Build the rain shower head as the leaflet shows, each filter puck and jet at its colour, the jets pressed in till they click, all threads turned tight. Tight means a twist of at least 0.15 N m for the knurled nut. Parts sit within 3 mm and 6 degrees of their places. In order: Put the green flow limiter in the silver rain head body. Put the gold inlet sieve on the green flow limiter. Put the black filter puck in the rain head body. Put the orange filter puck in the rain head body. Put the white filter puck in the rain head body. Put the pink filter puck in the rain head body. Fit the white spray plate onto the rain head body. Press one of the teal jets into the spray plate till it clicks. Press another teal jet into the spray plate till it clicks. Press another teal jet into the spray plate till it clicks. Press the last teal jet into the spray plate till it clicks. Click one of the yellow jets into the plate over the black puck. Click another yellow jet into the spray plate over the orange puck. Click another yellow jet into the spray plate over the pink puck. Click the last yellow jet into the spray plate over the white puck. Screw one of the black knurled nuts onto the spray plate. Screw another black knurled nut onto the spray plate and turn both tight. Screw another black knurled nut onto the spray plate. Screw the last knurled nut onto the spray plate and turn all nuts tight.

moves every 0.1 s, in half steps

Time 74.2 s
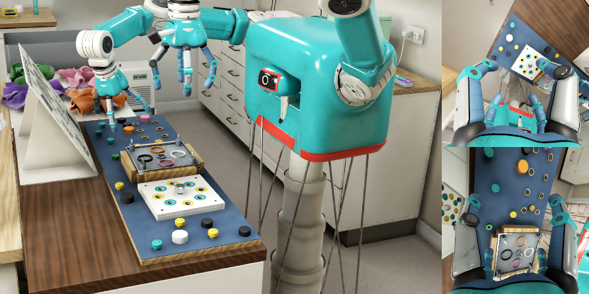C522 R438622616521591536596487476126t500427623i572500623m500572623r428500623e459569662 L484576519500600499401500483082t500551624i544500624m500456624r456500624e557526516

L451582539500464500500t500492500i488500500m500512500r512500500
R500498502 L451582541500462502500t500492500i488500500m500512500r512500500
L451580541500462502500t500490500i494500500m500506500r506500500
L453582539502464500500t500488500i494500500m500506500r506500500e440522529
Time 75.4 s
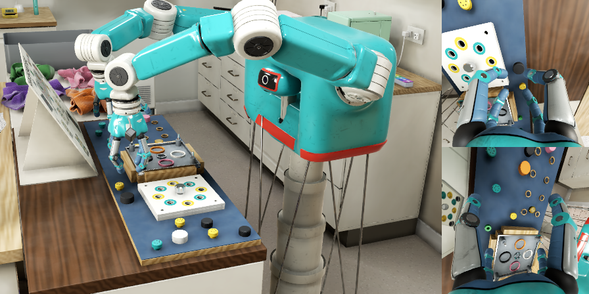C522 R437624616522590538597485480126t500427623i572500623m500572623r428500623e459570661 L452633544500600500449500414040t500527623i527500623m500473623r473500623e520550533

L477548520500464500500i501500500m500499500r499500500
L488528512500474500500
hold
hold
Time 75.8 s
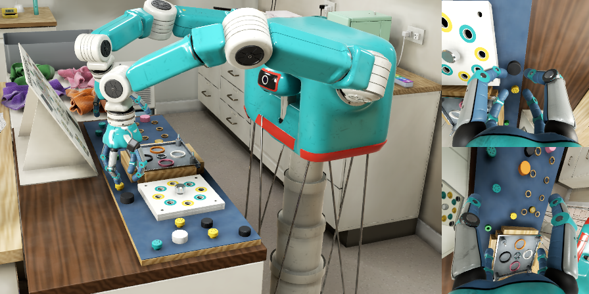C522 R437624616522590538597485480126t500427623i572500623m500572623r428500623e459570661 L449638546500600500462500407041t500528623i527500623m500473623r473500623e516556537

L502496500
hold
hold
R502496502
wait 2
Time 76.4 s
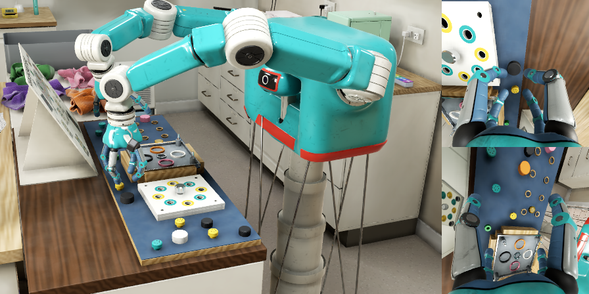C522 R438624616522590538597485480126t500427623i572500623m500572623r428500623e459570661 L449638546500600500462500408041t500528623i527500623m500473623r473500623e516556537

R502496500
hold
R502506502
R502534502
R502562502
R502574502e498538498
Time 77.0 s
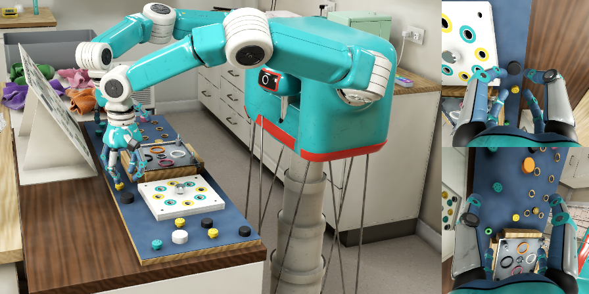C522 R438631617522590538597485480126t500427623i572500623m500572623r428500623e458574661 L449638546500600500462500408041t500528623i527500623m500473623r473500623e516556537

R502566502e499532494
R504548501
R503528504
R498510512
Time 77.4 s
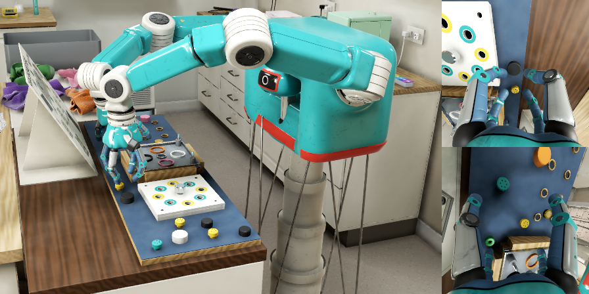C522 R438642617522590538597485480126t500427623i572500623m500572623r428500623e458580660 L449638546500600500462500408041t500528623i527500623m500473623r473500623e516556537

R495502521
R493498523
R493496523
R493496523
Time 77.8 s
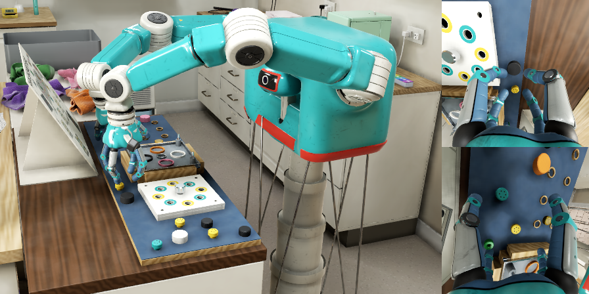C522 R436643621522590538597485480126t500427623i572500623m500572623r428500623e456580664 L449638546500600500462500408041t500528623i527500623m500473623r473500623e516556537

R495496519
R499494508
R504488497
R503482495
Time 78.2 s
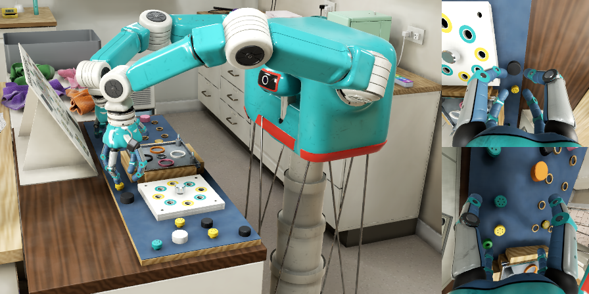C522 R435642623522590538597485480126t500427623i572500623m500572623r428500623e456579667 L449638546500600500462500408041t500528623i527500623m500473623r473500623e516556537

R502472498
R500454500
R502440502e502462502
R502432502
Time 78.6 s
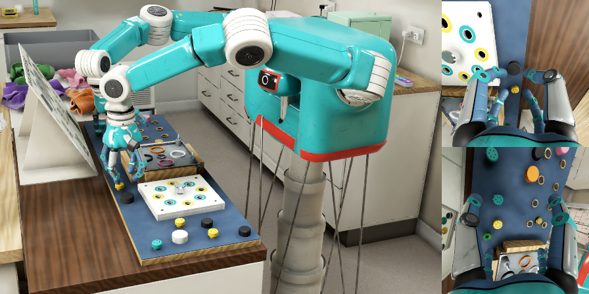C522 R435634623522590537597485480126t500427623i572500623m500572623r428500623e456574667 L449638546500600500462500408041t500528623i527500623m500473623r473500623e516556537

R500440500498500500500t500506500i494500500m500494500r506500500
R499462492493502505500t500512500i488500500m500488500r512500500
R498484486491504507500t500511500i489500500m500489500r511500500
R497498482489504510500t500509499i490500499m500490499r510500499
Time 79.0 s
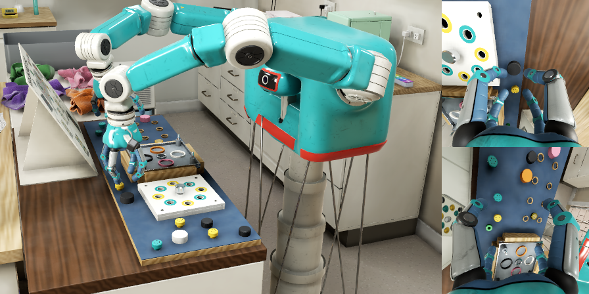C522 R435626621520592534597487479110t500438624i562500624m500562624r438500624e456569668 L449638546500600500462500408041t500528623i527500623m500473623r473500623e516556537

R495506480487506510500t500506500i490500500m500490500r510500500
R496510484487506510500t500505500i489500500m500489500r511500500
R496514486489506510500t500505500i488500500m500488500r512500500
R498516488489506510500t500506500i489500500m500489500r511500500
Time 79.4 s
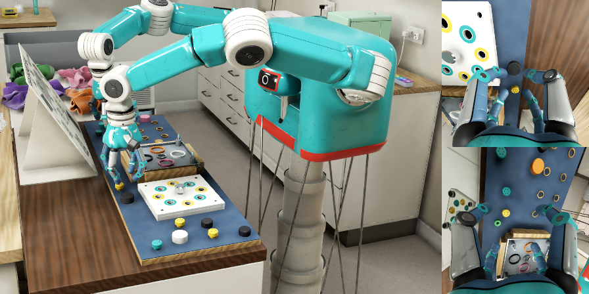C522 R433628617514596525597492476091t500445623i549500623m500549623r451500623e456569670 L449638546500600500462500408041t500528623i527500623m500473623r473500623e516556537

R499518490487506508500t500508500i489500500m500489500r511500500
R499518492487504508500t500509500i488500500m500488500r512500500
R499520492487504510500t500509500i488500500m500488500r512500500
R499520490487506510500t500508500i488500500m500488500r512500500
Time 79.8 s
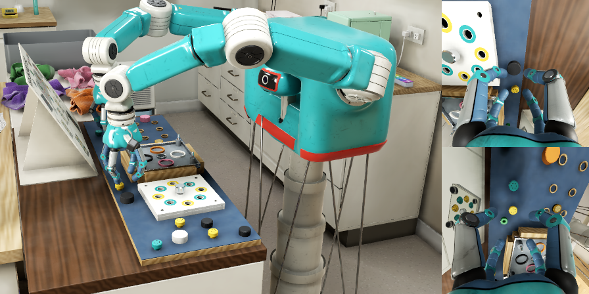C522 R433633615509598515596496473067t500456623i536500624m500536624r464500624e455571673 L449638546500600500462500408041t500528623i527500623m500473623r473500623e516556537

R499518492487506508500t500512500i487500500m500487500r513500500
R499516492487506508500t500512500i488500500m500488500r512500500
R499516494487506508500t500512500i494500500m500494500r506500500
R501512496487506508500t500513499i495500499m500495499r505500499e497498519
